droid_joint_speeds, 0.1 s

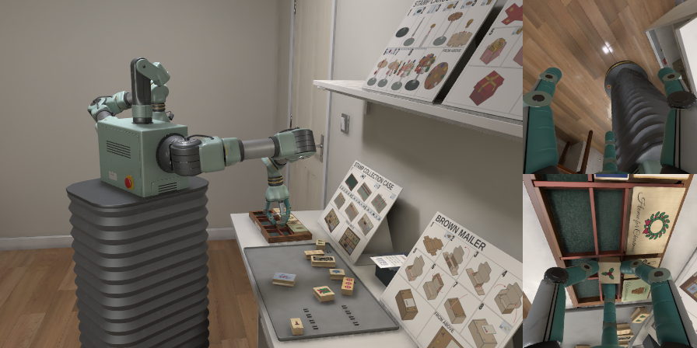R joints 96 29 -118 100 -120 85 -72, 507 -180 867, 6 -14 -99, 48 -86 15, 32, tips 0 -26 146, 21 12 146, -19 11 146. L joints 111 73 -78 133 -115 138 -27, 303 331 1114, 0 -1 -100, 76 -65 0, 142, tips 0 82 147, 71 -41 147, -71 -41 147. Torso joints 373. Base. Camera -797 -1339 1507, 69 68 -25, 70 -71 2

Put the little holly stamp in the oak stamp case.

[0.00, 0.00, 0.00, 0.00, 0.00, 0.00, 0.00, 0.88, 0.000, -0.013, 0.008, 0.024, 0.012, 0.012, -0.012, 0.001, -0.002, 0.00, 0.00, 0.00, 0.00, 0.00, 0.00, 0.00, 0.00, 0.000, 0.000, 0.000, 0.000, 0.000, 0.000, 0.000, 0.000, 0.000, 0.000, 0.000, 0.000, 0.00]
